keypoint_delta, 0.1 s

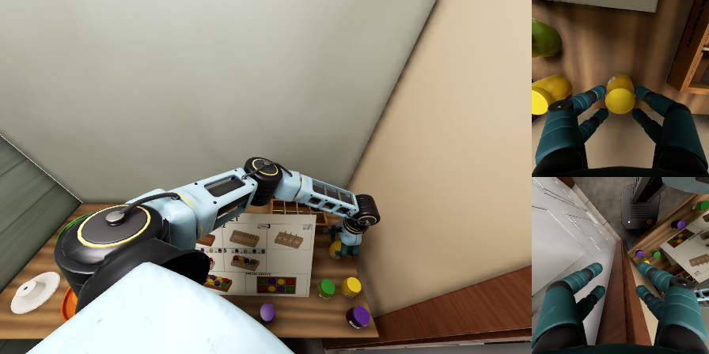R 310 210 -68, 0 100 0, -77 0 64, 45, tips 19 -31 131, 19 30 131, -19 30 131, -19 -30 131. L 271 633 282, 0 100 0, -6 0 100, 35, tips 18 26 130, 19 -26 131, -19 -25 131, -19 25 131. Base. Head 40 45. Camera 706, 0 71 71, 100 0 0

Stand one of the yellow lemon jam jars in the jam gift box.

R500500500496500503503500497t500500500i500500500m500500500r500500500 L500508499500500495499500507t500496500i500504500m500505500r500495500 B500500500
